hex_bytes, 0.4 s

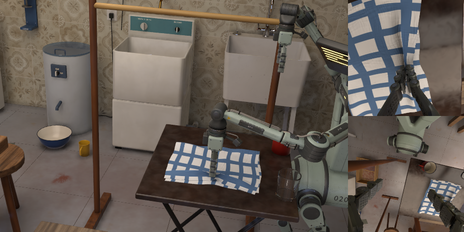R 482 566 1767, 0 100 0, -17 0 -99, 116. L 192 857 1378, 0 100 0, -17 0 -99, 2. Camera 1664, 2 42 91, 100 -6 0

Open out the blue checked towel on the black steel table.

8008008008008008000018037DC75F800800800FFF
